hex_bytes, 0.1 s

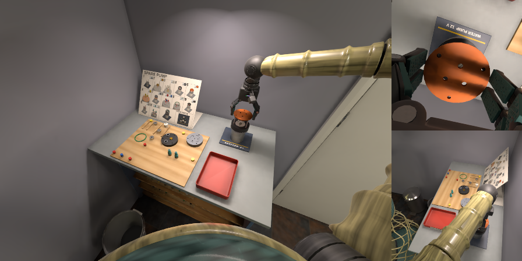R 241 453 613, 1 100 0, -93 0 37, 94. Base. Head -13 43. Camera 1522, 0 68 73, 100 0 0

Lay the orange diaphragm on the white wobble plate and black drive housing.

8007FE83A8008008002C5800800800800800
